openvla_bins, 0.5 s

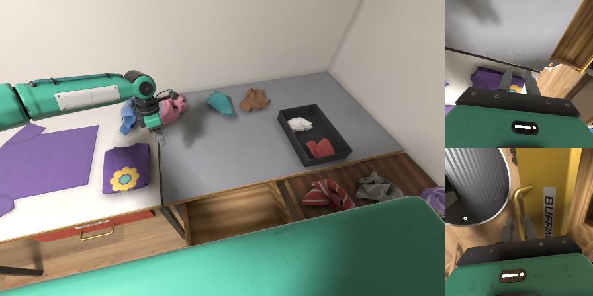R 115 488 637, -11 11 99, -20 -98 8, 26. L -222 -32 696, 9 72 69, 40 61 -69, 29. Base. Head -12 54. Camera 1508, 0 -59 -81

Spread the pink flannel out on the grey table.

131 120 113 116 130 125 60 128 128 128 128 128 128 66 128 128 128 128 128
